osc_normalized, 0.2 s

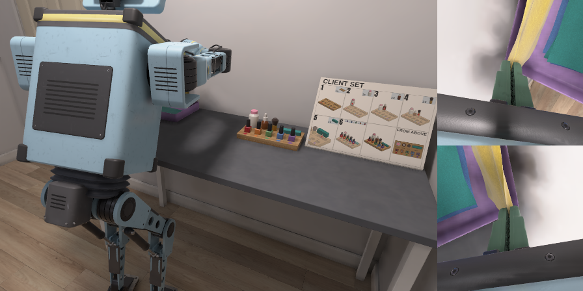R 624 -24 951, 47 -9 -88, 87 -16 47, 2. L 670 186 954, 48 -9 -87, -86 16 -49, 2. Base. Camera -715 -590 1314, 86 24 -45, 27 -96 1

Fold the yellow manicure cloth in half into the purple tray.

[-0.072, 0.014, -0.074, 0.000, 0.000, 0.000, 1.00, -0.074, 0.013, -0.075, 0.000, 0.000, 0.000, 1.00, 0.000, 0.000, 0.000]
